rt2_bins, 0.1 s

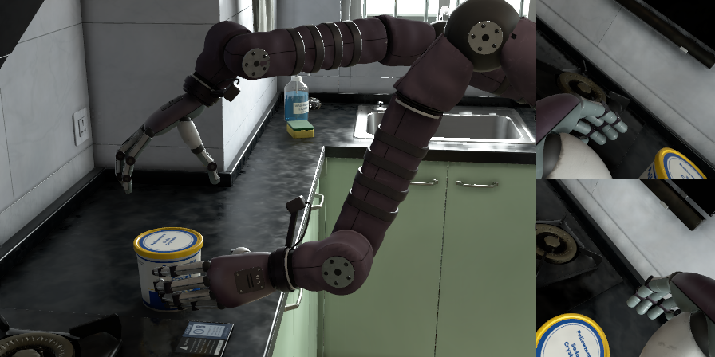R 833 50 200, 1 2 -100, 92 39 2, 114, tips 16 -30 134, 21 116 137, 3 116 137, -13 116 133, -29 117 114. L 764 162 106, 66 -68 -31, -72 -70 0, 114, tips 15 25 137, 21 -110 141, 4 -110 141, -12 -110 136, -28 -111 118. Camera 494 1206 611, 14 -94 -32, -99 -15 -1

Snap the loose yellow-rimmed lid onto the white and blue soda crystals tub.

0 127 124 132 128 128 128 0 128 128 128 128 128 128 128 128 128 128 128 128 128 128 128 124 132 132 128 128 128 0 128 128 128 128 128 128 128 128 128 128 128 128 128 128 128
